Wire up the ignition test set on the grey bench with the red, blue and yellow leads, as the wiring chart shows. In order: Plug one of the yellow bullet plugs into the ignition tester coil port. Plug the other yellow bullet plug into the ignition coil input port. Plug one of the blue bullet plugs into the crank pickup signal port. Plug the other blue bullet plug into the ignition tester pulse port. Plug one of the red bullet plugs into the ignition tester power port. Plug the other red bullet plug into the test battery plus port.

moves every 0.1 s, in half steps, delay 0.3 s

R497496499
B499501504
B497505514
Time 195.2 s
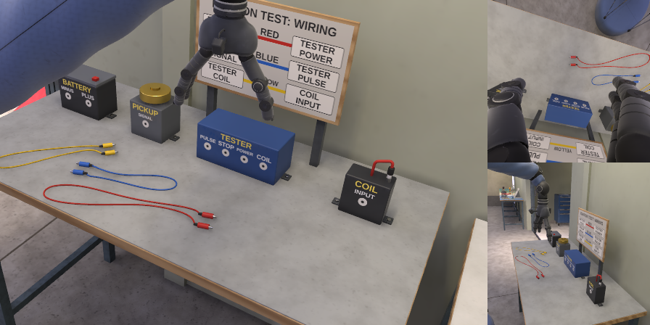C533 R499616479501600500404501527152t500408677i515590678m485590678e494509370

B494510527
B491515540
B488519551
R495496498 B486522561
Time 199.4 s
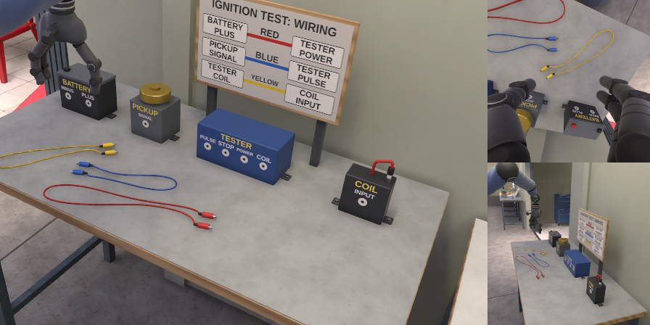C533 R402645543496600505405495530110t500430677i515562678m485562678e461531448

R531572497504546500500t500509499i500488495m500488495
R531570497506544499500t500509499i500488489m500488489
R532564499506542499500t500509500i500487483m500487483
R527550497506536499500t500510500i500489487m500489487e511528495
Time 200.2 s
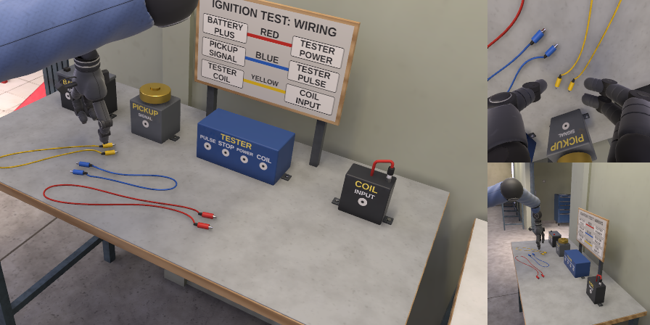C533 R416673542500599512440490579060t500450676i515533661m485533661e471551445

R519522498502518499500t500509495
R511512495502512499500t500502502
R503502497t500500503i500495498m500495498
Rt500499499i500499500m500499500
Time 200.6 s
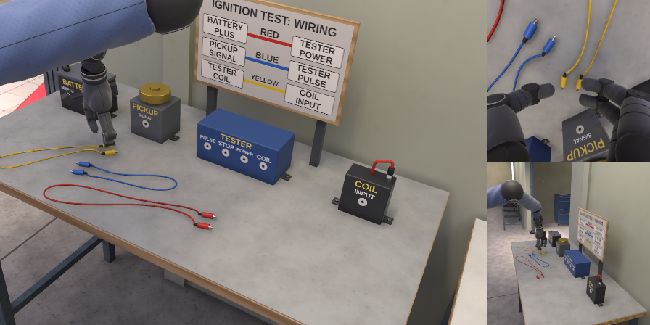C533 R421680542503599514455489588038t500468659i515528660m485528660e472554445

Rt500503498
Rt500503498
hold
hold
hold
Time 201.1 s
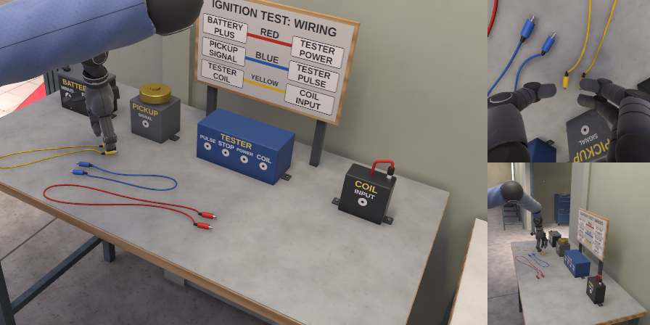C533 R422681542504599514456489589034t500470659i515527660m485527660e472554445

hold
R497494497
R497492497
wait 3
R496512495501500502500t500505499i500495500m500495500
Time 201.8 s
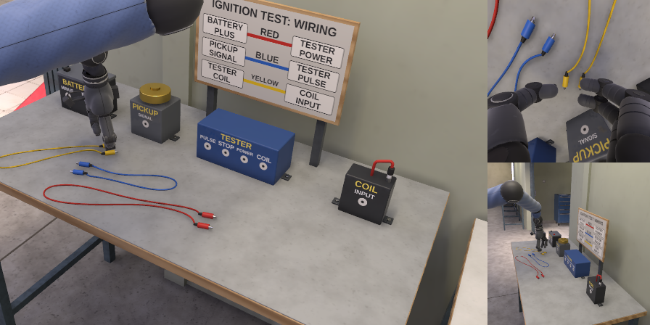C533 R422681542504599514456489589034t500471659i515527660m485527660e472554445

R493528494500500504500t500505499
R491536495501500506500t500505500
R492534497502500505500i500496500m500496500
R494526496502500504500t500502500
R496518495t500498500i500500501m500500501
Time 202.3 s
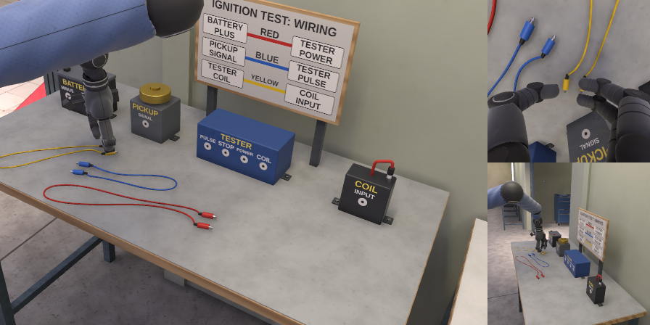C533 R421685542501599514457488589026t500475658i515523660m485523660e473557445

R498514496t500502498i500497499m500497499
R499512498t500502500i500499500m500499500
R499506498t500503499i500497499m500497499
Rt500501501i500501500m500501500
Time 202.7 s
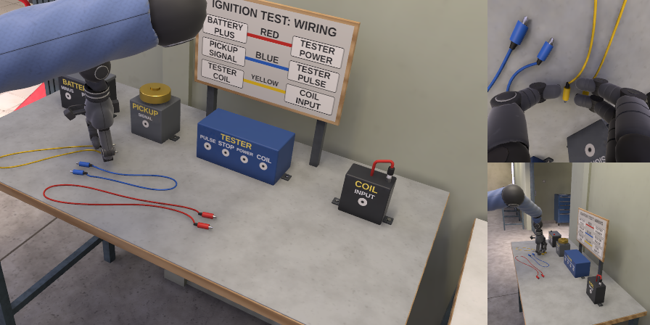C533 R420691541499599515457486589022t500476658i515520660m485520660e473559446

hold
Rt500503501i500497501m500497501
Rt500505500
Rt500505500i500495500m500495500
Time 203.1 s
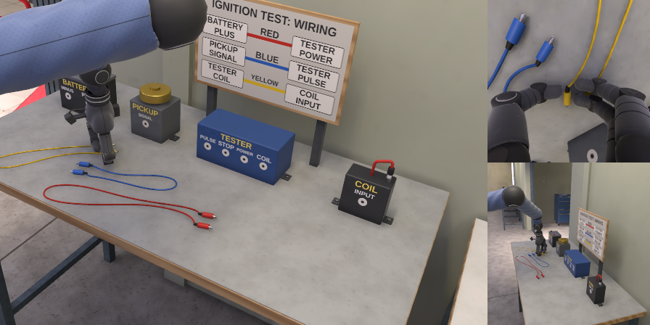C533 R420693541499599515457486589018t500479658i515519659m485519659e474560446

Rt500504500i500495500m500495500
Rt500503500i500495500m500495500
Rt500499500i500495500m500495500
Rt500498500i500494500m500500499
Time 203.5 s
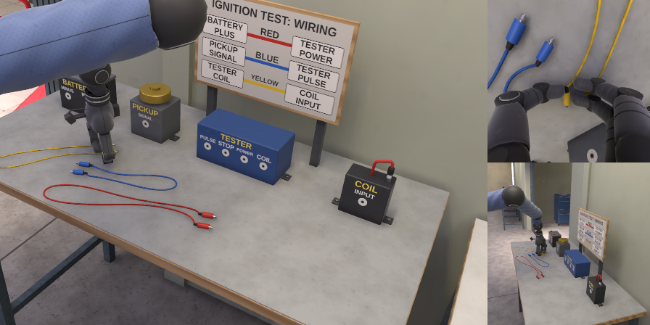C533 R420693541499599515457486589011t500483658i515516660m485516660e474560446

Ri500494499
Ri500494499
Ri500494499m500501500
Rt500501499i500497499
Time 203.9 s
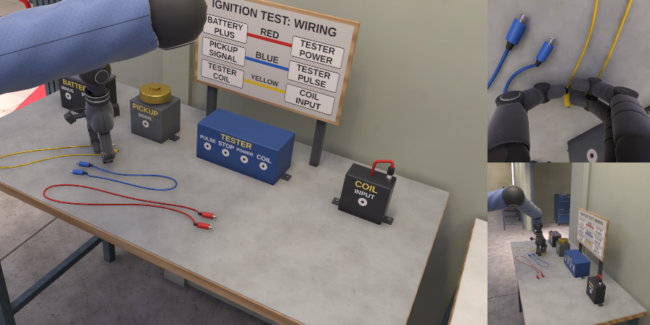C533 R420692541499599515457486589007t500483659i515511661m485512660e474560446

Rt500505498i500498498m500497499
Ri500498498
R497490499
R497482499t500503499
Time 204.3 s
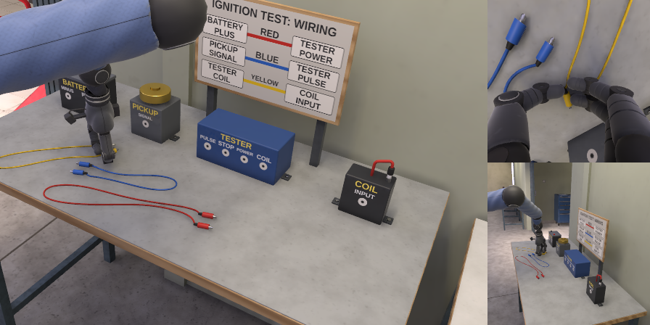C533 R420693541499599515457486589006t500482659i515506661m485514660e474560446

R498472496t500503499i500497498
R498464496t500504499i500496498m500497499
R499456498
R499456498t500504498i500495497m500496498
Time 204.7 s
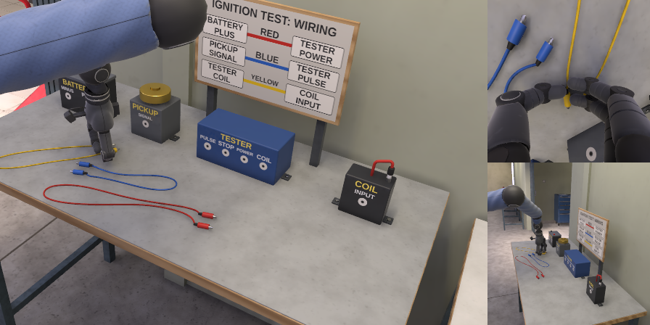C533 R420691542499599515457486589003t500484658i515507660m485512660e473559446

R499472498t500505497m500495498
R499488498i500495497
Rt500506497i500495497m500494497
Ri500494497
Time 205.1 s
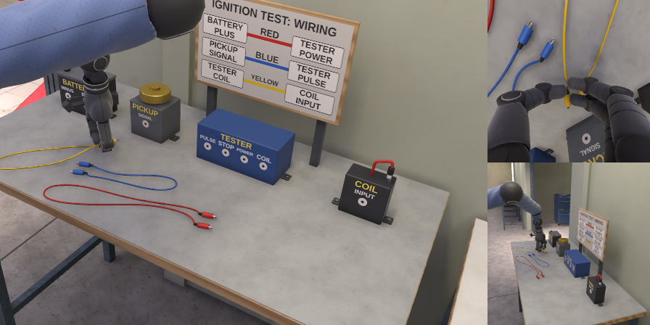C533 R420682541499599515457486589001t500485658i515506660m485512660e473554443

R501492497t500507497
R515478493500496500500t500507496i500494497m500493497
R533462485498492501500t500508496m500492497
R558454474497488499500i500493496
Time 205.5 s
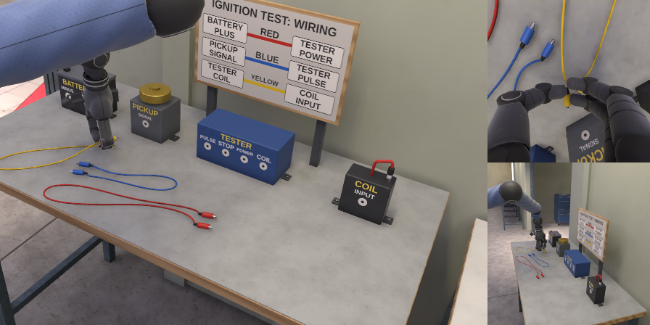C533 R420682541499599515457486589001t500486658i515505660m485512660e473553443

R578456468497486499500t500509495i500492496m500492496
R590472462496484500500t500510494i500492495m500491495
R596488459496484500500t500511494i500492495
R598496460497486497500i500491495
